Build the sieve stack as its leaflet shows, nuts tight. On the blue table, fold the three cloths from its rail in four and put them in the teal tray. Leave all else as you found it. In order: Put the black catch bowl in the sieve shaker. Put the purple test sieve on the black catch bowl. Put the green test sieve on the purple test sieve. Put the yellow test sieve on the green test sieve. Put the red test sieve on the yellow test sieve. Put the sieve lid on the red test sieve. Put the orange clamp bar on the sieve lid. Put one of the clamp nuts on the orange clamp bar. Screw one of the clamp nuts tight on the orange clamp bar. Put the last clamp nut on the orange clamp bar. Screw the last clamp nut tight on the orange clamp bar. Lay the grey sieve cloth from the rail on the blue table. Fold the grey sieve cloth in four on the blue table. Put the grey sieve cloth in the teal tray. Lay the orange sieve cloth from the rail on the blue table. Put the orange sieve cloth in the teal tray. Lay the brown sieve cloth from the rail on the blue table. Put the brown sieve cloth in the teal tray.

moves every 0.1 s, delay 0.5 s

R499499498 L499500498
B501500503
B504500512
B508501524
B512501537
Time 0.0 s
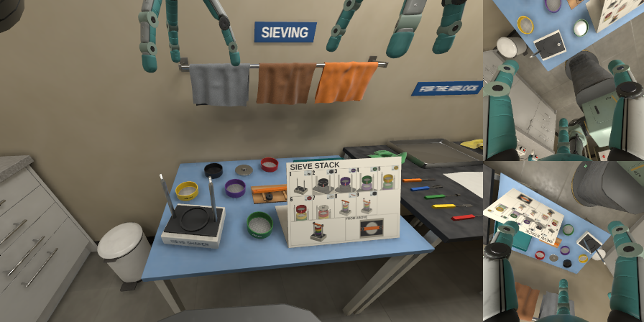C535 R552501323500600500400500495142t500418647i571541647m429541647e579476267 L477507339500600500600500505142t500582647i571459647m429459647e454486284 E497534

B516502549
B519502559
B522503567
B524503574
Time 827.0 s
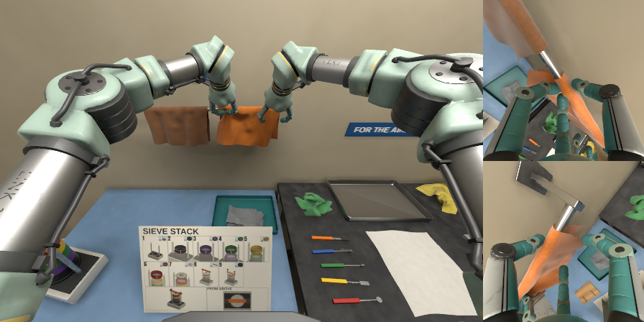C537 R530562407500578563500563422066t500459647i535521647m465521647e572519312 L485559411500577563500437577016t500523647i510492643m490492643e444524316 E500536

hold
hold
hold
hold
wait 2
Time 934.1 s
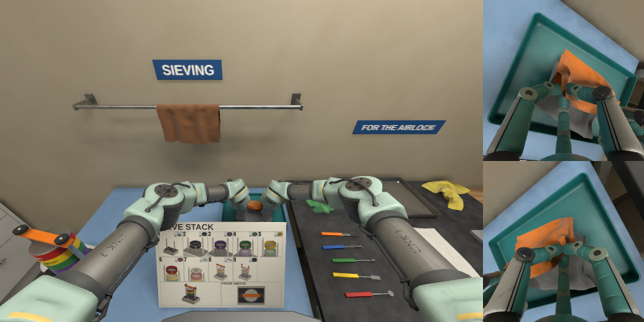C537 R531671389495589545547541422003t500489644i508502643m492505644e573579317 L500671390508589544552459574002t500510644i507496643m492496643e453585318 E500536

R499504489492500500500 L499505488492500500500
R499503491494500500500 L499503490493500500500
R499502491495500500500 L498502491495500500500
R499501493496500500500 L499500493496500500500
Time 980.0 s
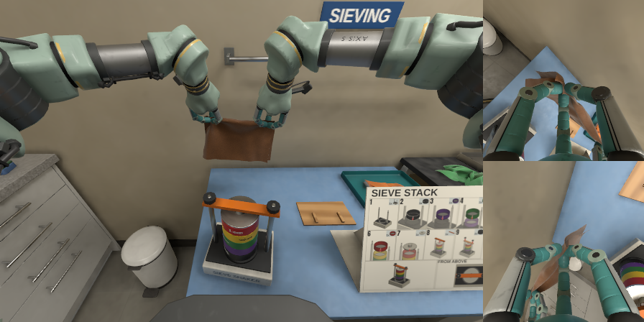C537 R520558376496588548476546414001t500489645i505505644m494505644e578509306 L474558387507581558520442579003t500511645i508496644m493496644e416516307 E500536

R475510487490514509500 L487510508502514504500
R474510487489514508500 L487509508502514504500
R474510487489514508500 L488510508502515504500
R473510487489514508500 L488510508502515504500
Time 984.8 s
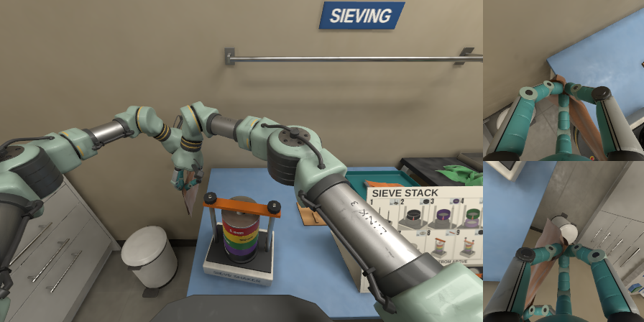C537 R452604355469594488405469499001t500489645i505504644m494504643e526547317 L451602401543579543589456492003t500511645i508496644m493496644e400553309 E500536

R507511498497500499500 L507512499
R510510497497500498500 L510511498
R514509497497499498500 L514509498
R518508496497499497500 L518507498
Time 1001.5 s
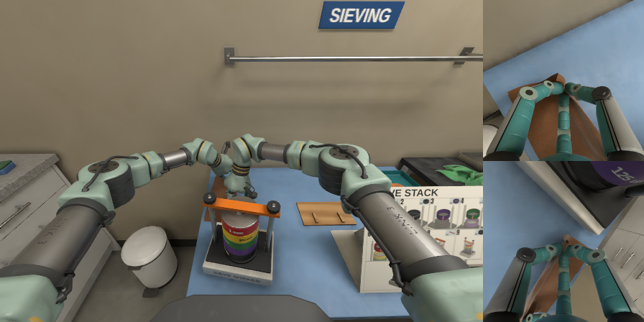C537 R493632355481596478402481500001t500489646i505505644m494504644e557560322 L492630402543579543589456491003t500510645i508496644m492496644e427568320 E500536

R517510498501500499500 L517508497
R517508498 L516508497
R516507497501500499500 L515507497
R515506497500500499500 L515506496
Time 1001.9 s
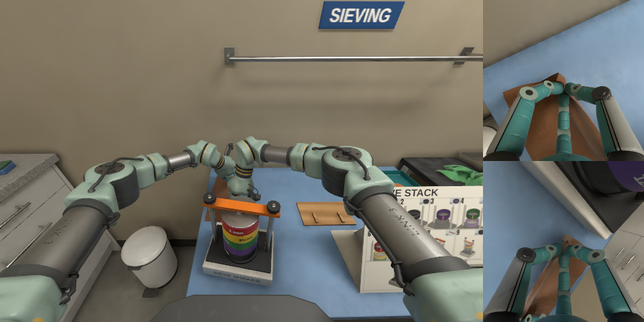C537 R497635355481596478402481499001t500489646i505505644m494504644e560562322 L496633401543579543589456492003t500510645i508496644m493496644e431570320 E500536

R514505497500500499500 L514505496
R511504497500500499500 L512504497
R509503498 L510502497
R507502498500500499500 L506501498
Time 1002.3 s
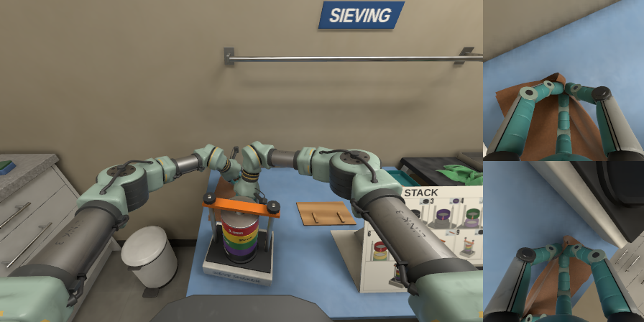C537 R503639355482596479402481499001t500489646i505505644m494504644e565563321 L502637401543579543589456491003t500510645i508496644m493496644e436573320 E500536

R505501498 L505500497
hold
hold
hold
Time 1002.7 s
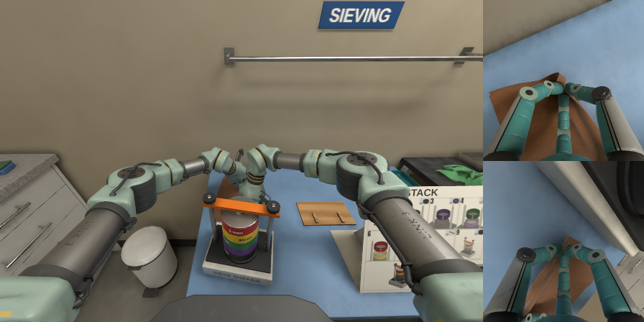C537 R507641355483596479402483499001t500489646i505505644m494504644e568564321 L506639401543579543589456491003t500510645i508496644m493496644e439574321 E500536

hold
L500498498
R499498499
hold
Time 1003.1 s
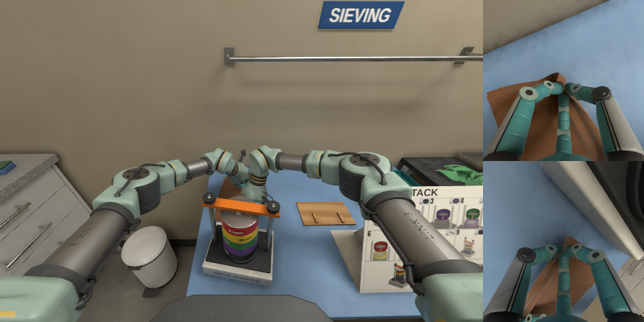C537 R509642355484596479401483499001t500489646i505505644m494504644e568564321 L508640401543579543589456491003t500510645i508496644m493496644e441574321 E500536

R499498499
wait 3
R501499499 L501498498t500492496i489505494m511506493
R502499499t500508496i494494496m507495496 L502498498t500493497i490505495m510505495
Rt500500499i502500500m498500500 Li491504495m509505495
R503498498t500496501i508503503m493503503 L502498498t500496498i494502497m505503497
Rt500494501i510504503m491505503 Lt500503500i502498500m498498500
R502497499t500493501i510505502m491505502 L502497497t500508501i508495502m492495502
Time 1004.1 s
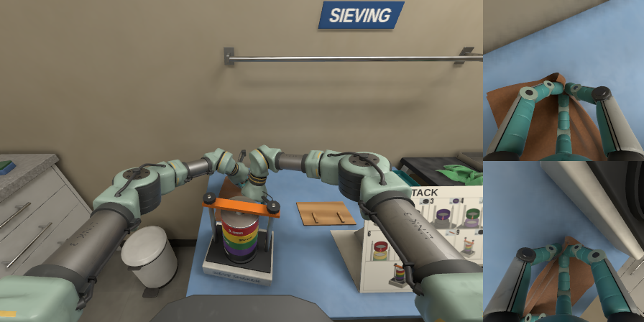C537 R509642355484596479401483499001t500489646i505505644m494504644e568564321 L508639401543579543589456491003t500510645i508496644m493496644e441574321 E500536

R502497499i505503501m495503501 Lt500507502i508495503
R502497499t500495500i505503500m495503500 L502497498t500508501i509495502m490495502
R502497499 L502497498i505497501m494497501
R502497499t500495500i505503500m495503500 Lt500506500i505497500m494497500
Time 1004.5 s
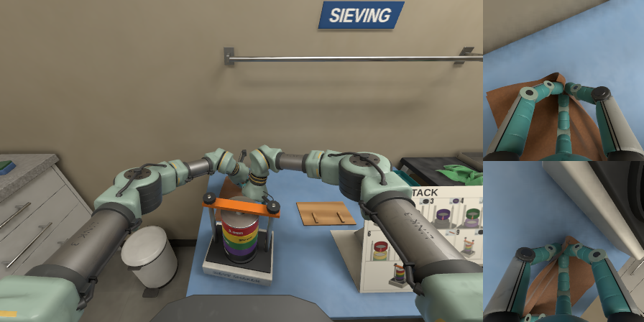C537 R509642355484596479401483499008t500486646i509506645m490506645e569564321 L509639401543579543589456491003t500511645i508496644m492496645e442574321 E500536

R502497499 L502496498
R502497498t500495500i504503500m496502500 Lt500505500i505497500m495497500
R502496498i503502500m497502500 L501495498
R502493498t500496500i504502500m496502500 L501493497t500505500i505497500m496497500
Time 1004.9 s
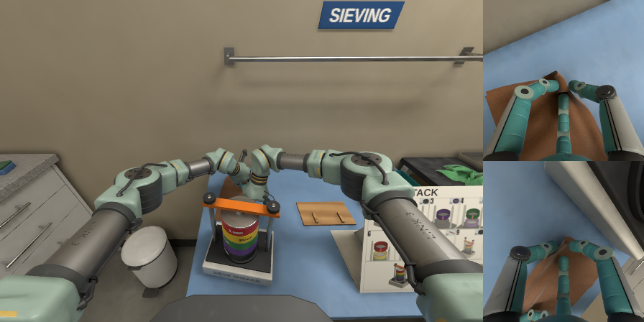C537 R510641355484596479401483499025t500479647i517510647m483510647e569564321 L510639401543579543589456491023t500520646i517490646m483490646e442574321 E500536

R501489499t500497500m496502500 L502488497m497498500
R501484499t500495500i504502500m496502500 L502483497t500505500i504497500m496497500
R501480499m497502500 L501479498t500504500i504498500m496498500
R501480498t500495500i505503500m496502500 L501479498t500504500i504498500m496498500
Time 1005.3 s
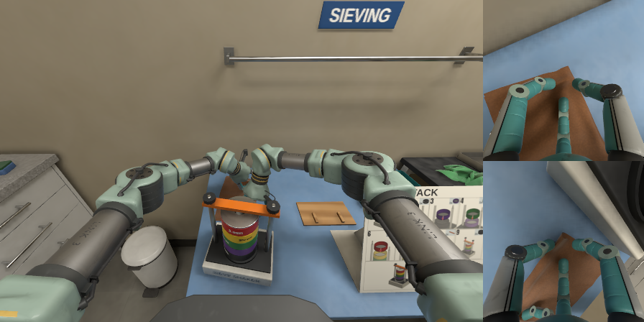C537 R511641355484596479401483499035t500474647i522513647m478513647e570563321 L510639401543579543589456491035t500526646i522488646m478487646e443574321 E500536

R501482498t500497500m497502500 L500482498
R501488498 L500487498m498499500
Lt500501500
R500497499
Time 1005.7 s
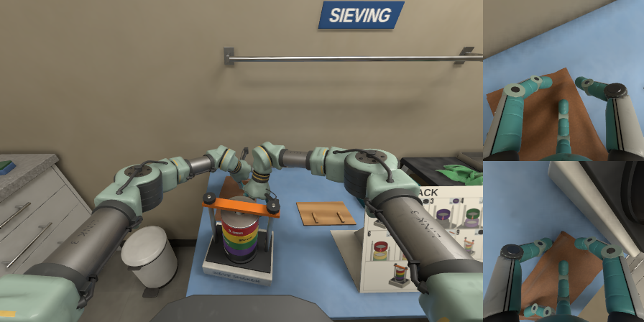C537 R511637355484596479401483499045t500469647i526515647m474515647e571560321 L511635401543579543589456491046t500531646i527485647m474485647e442571321 E500536

R500498499
hold
hold
hold
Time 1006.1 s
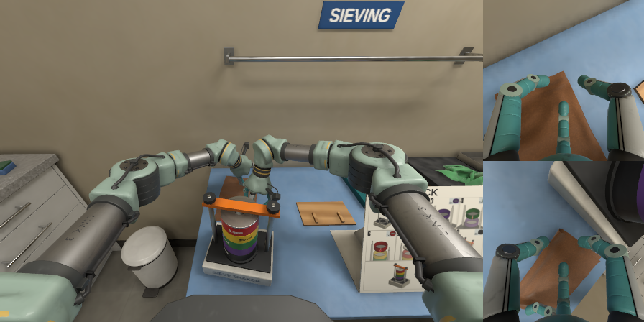C537 R512632355484596479401483499053t500465647i530517647m470517647e572558321 L511630401543579543589456491052t500534646i530483647m470483647e441568322 E500536

L499498497
L498498497
hold
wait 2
R501496499502493501500t500499500m499501500 L499496498498497500500t500501500i501499500m499499500
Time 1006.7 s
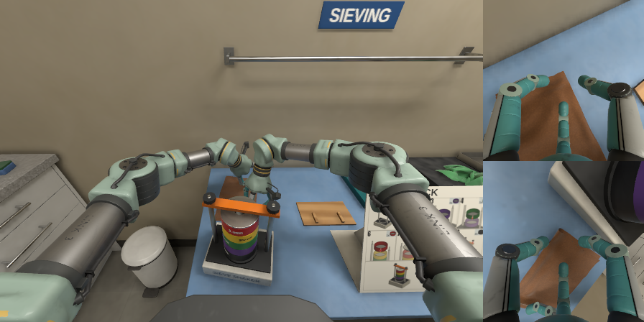C537 R512632355484596479401483499053t500465647i530518647m470517647e572557321 L511629401543579543589456491053t500535646i530483647m470483647e441568322 E500536

R501494500504487501500t500498500i502501500m498501500 L497493497495494500500t500502500i502499500m498499500
R502492502505482502500 L494490497494492500500
R503491503505481502500t500498500i502501500m498501500 L491490496493491499500t500502500i502499500m498499500
R503492504505480502500t500498500 L488491496493491499500
R503492505505480502500t500498500i502501500m498501500 L486492495493491499500t500502500i502498500m498499500
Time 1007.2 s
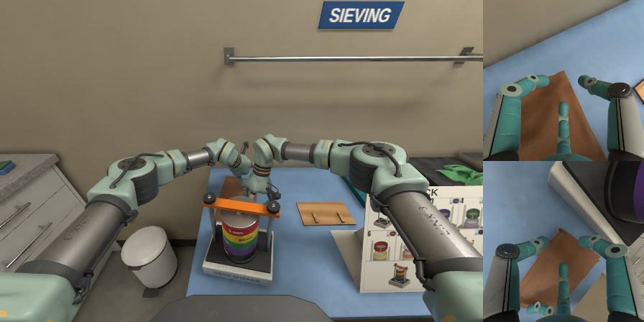C537 R512632355484596479401483499053t500465647i530518647m470517647e572557321 L511629400543579543589456491053t500535646i530483647m470483647e441568322 E500536

R503493506506480502500t500498500 L484492495493492499500i502499500
R504493507506481503500t500498500i502501500m498501500 L482492494493492499500t500502500i502499500m498499500
R504494508506481503500m498501500 L481493494493492499500t500502500
R504494509505481502500t500498500i502501500m498501500 L480493494493492500500t500503500i502499500m498499500
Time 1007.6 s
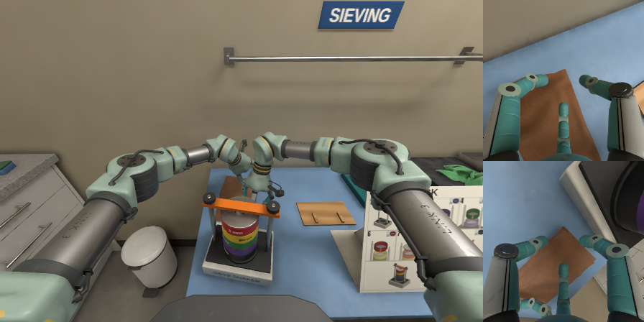C537 R512630356486597481404482478058t500463647i532519647m468519647e572555321 L508627400540582541589455503058t500537646i532482647m468482647e440564322 E500536

R504495509505480502500m498501500 L481494493493492500500t500502500
R503495509505480502500t500498500i502501500m498501500 L480494493493491500500t500502500i502498500m498499500
R503496509505480502500t500498500 L481495493493491499500i502499500m498499500
R503496509505481502500t500498500i502501500m498501500 L482495493493491499500t500502500i502499500m498499500
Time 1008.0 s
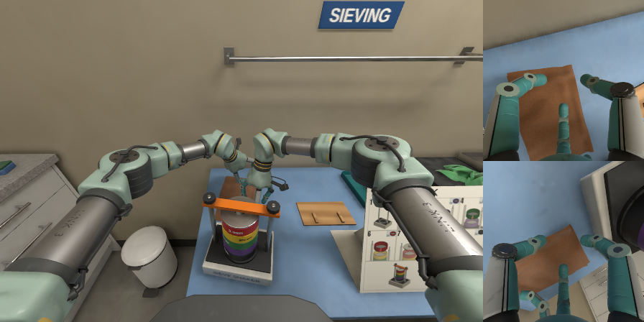C537 R514628359487598485413481455062t500461647i534520647m466520647e572553320 L503625399537585538588455516062t500539646i534481647m466481647e437562322 E500536

R503497509506481502500t500498500i502501500 L483496493493492499500i502499500m498499500
R503497508506481502500i502501500m498501500 L485497493493492500500t500502500
R502498508505480501500 L488498493493492501500m499499500
R502498508504479500500t500499500i501501500 L489499493493491503500m499499500
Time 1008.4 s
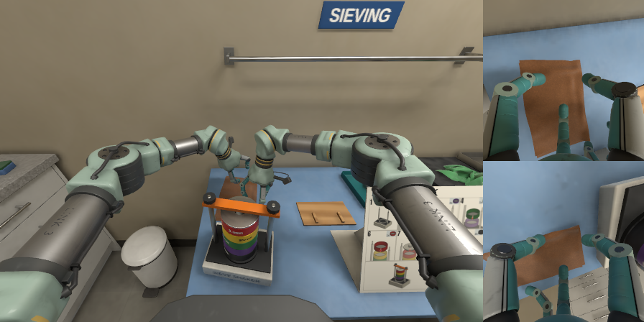C537 R515626363488598487427482434066t500459647i536520647m464521647e571552321 L496623397533588534585456529067t500542646i536479647m464480647e433559321 E500536

R501499508503479499500 L490499493493491505500
R502500507503479499500t500499500 L490500492493490505500i501499500
R501500507503480499500 L491500492492491505500
R502500507503480499500t500499500i501500500m499501500 L491501491492491505500t500501500m499500500
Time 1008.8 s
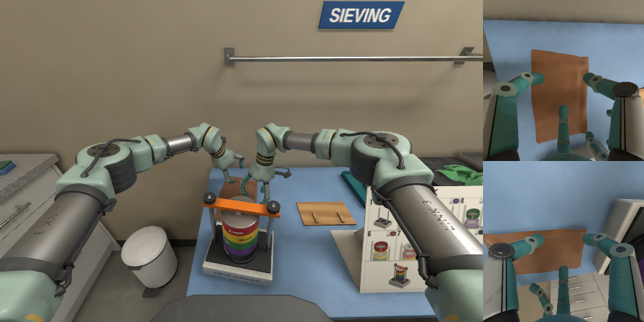C537 R516626366488599491444485418070t500457647i538521647m463522647e570552321 L490623395531590530581459541071t500544646i537478647m463479647e430557321 E500536

R501501507503479498500 L491502491492491505500
R502501508503479498500t500499500i501501500m499501500 L491502491492490506500t500501500i501500500m499499500
R501502508504479499500 L492503490492491506500
R501502508504479499500t500499500i501501500m499500500 L492503490492491505500t500501500m499499500
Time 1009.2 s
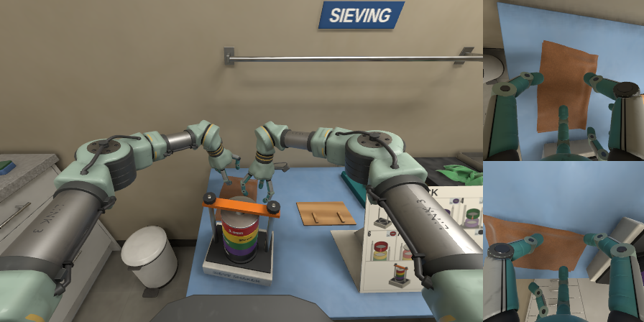C537 R517626369491599492467489406072t500456647i538522647m462522647e567551321 L486623393523594525578466553072t500544646i538478647m462478647e432555321 E500536

R501503507503479499500 L492504489492491505500i501499500
R501503507503479498500t500499500 L493505489493491505500
R501503507503480498500 L493506489493491506500m499500500
R501503508504480499500m499501500 L493506489493491505500
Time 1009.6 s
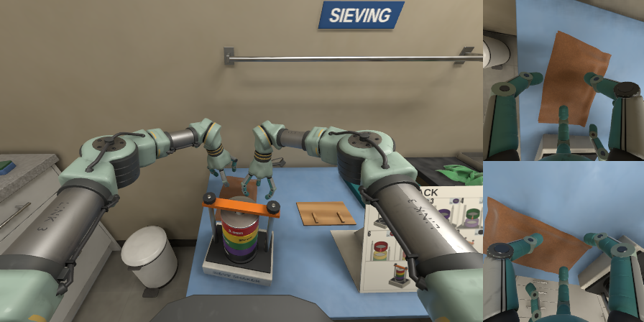C537 R517627373495600493491493401073t500455647i539522647m461523647e562552322 L483624390515597518573477564073t500545646i539478647m461478647e436554322 E500536

R501503507503482499500 L494506490493492505500
R501503506502484499500i501500500 L495505490494493504500t500501500i501500500
R500503503502488499500 L497504492495494503500
R500502501502491499500 L497503493497496502500
